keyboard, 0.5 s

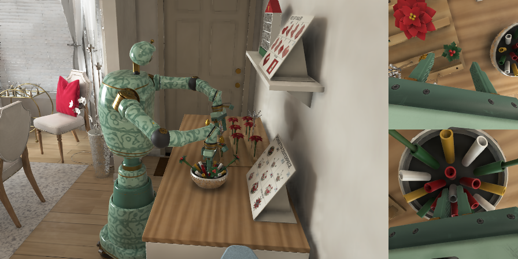R 98 781 1501, 0 100 0, -28 0 -96, 15. L 176 655 1742, 21 97 -13, -52 0 -85, 71. Base. Camera 1691, 1 35 94, 100 -2 0

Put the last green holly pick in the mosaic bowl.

R> d1 f15 q8 x15
